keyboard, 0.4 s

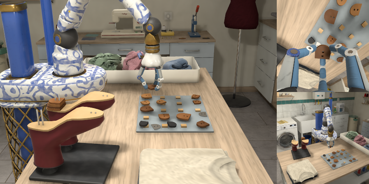R 52 467 1290, 1 100 -1, 100 -1 9, 39, tips 0 -28 146, 25 14 146, -23 13 146. Base. Camera 637, -1 36 93, 100 2 0

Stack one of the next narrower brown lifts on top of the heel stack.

> a77 r44 s58 q15 x15
